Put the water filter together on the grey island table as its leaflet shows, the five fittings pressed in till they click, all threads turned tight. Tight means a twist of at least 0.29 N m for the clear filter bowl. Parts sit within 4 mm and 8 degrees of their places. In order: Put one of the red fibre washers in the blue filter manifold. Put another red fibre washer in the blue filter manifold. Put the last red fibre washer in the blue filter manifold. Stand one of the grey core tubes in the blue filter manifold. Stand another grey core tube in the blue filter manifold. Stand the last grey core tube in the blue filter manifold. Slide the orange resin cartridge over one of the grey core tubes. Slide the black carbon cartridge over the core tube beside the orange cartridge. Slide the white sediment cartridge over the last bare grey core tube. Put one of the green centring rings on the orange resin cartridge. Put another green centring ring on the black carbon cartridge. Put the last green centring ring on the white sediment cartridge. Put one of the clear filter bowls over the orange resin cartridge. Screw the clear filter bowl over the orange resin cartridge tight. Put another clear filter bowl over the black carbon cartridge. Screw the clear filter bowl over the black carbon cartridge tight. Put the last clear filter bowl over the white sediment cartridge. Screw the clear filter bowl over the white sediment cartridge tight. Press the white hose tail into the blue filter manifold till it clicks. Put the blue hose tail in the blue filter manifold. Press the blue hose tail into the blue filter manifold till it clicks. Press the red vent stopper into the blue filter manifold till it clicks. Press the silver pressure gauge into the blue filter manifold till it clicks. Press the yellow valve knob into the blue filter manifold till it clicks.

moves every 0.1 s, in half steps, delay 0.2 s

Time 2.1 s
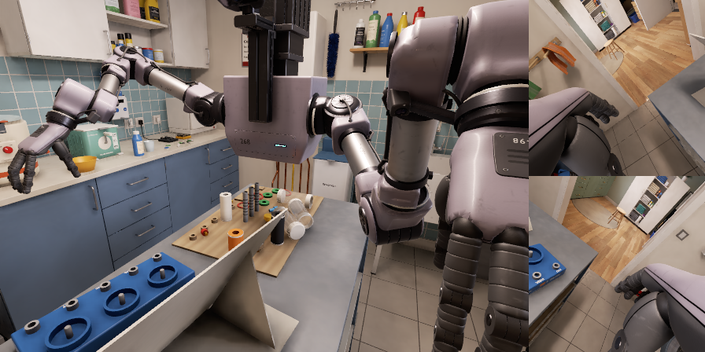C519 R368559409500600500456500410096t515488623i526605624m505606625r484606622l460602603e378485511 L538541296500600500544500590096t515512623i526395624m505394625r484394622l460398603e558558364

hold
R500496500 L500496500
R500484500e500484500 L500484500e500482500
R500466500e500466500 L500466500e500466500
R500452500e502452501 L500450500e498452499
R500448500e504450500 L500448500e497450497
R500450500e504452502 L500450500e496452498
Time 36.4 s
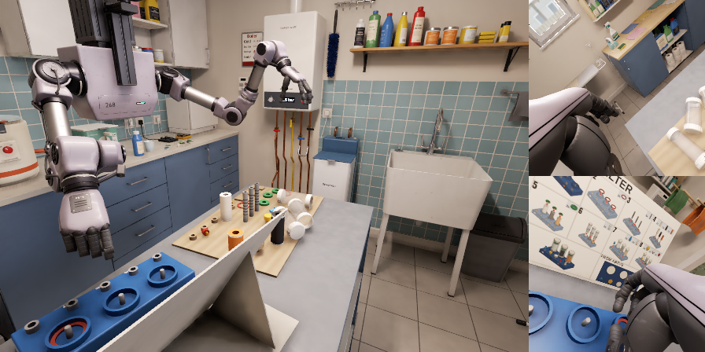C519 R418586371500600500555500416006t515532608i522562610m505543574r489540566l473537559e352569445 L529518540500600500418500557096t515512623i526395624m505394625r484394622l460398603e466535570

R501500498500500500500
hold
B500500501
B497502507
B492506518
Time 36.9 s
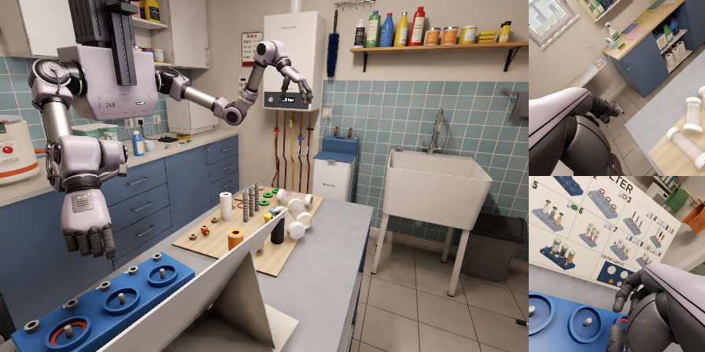C519 R418586371500600500554500416006t515532608i522562610m505543574r489540566l473537559e353569445 L529518540500600500418500557096t515512623i526395624m505394625r484394622l460398603e466535570

B485511533
B479515546
B473518557
B470519565
B467521572
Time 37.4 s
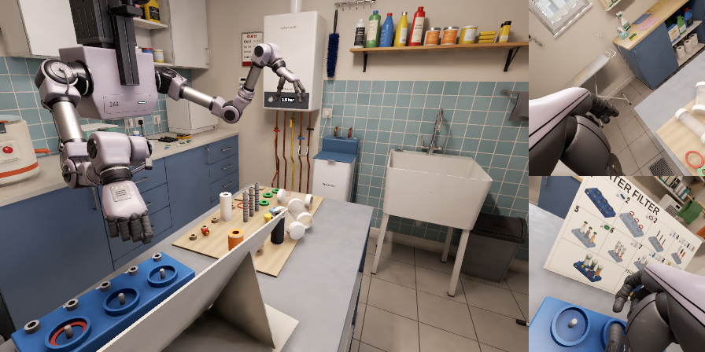C519 R433586387500600500563500422006t515532608i522562610m505543574r489540566l473537559e359569453 L525518568500600500412500548096t515512623i526395624m505394625r484394622l460398603e460535587

B465522576
B464523577
B465522575
B466522574
B470520566
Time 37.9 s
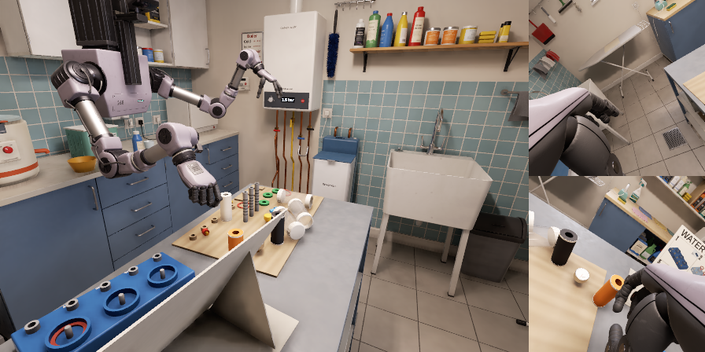C519 R460586434499600500581500442006t515532608i522562610m505543574r489540566l473537559e372569477 L502518633500600500403500523096t515512623i526395624m505394625r484394622l460398603e435535633

R499498497 B474518558
B479514547
B484510534
B491506520
hold
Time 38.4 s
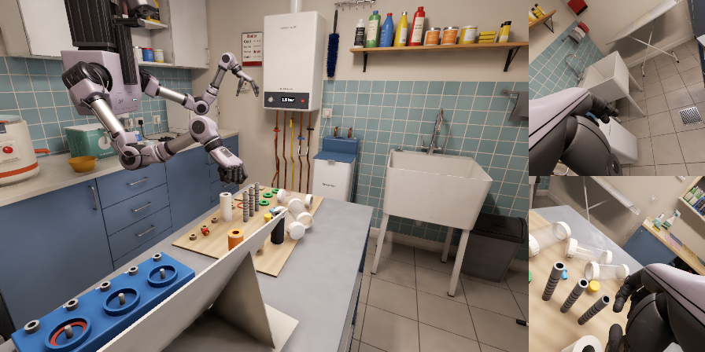C519 R473586477499600500592501460006t515532608i522562610m505543574r489540566l473537559e378569501 L471518679500600500400500502096t515512623i526395624m505394625r484394622l460398603e404535667

hold
hold
hold
hold
hold
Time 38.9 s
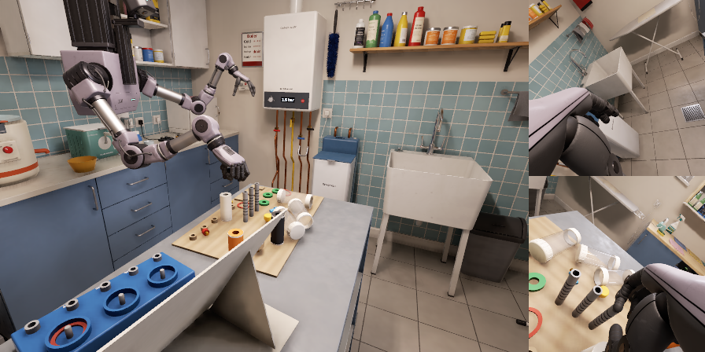C519 R474586480500600500593500462006t515532608i522562610m505543574r489540566l473537559e378569504 L468518683500600500400500500096t515512623i526395624m505394625r484394622l460398603e398535671

R499500513500504500500
R500500529500510500500
R501504555500518500500
R501510578500526500500
R499528592500530500500
R500548595500530500500
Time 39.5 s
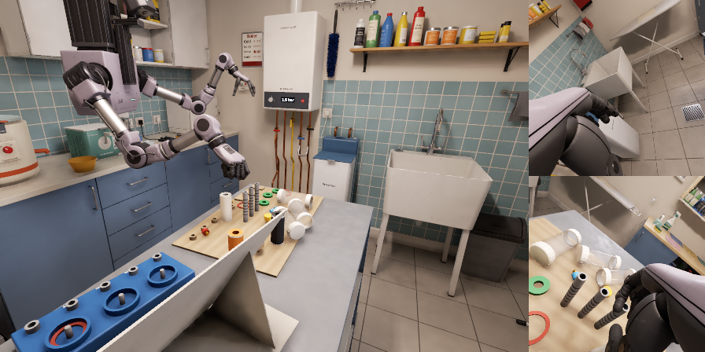C519 R474586486500600500590500456006t515532608i522562610m505543574r489540566l473537559e379570511 L467518683500600500400500500096t515512623i526395624m505394625r484394622l460398603e398535671

R501572580500526500500
R501586555497520501500
R497596534499512502500
R499586517500504500500
R500564504
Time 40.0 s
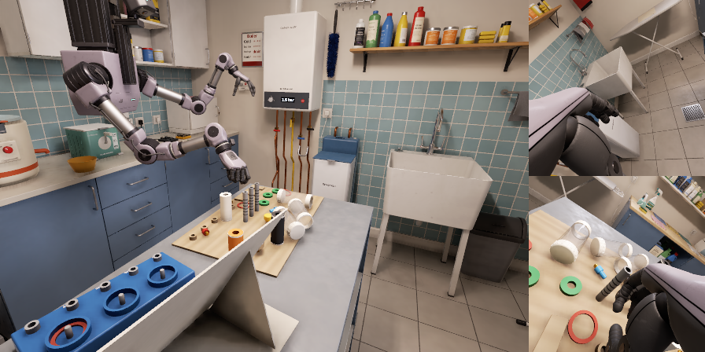C519 R474600507500600500577500436006t515532608i522562610m505543574r489540566l473537559e376571532 L467518683500600500400500500096t515512623i526395624m505394625r484394622l460398603e398535671

R500540500
R501518498
hold
R500500500
hold
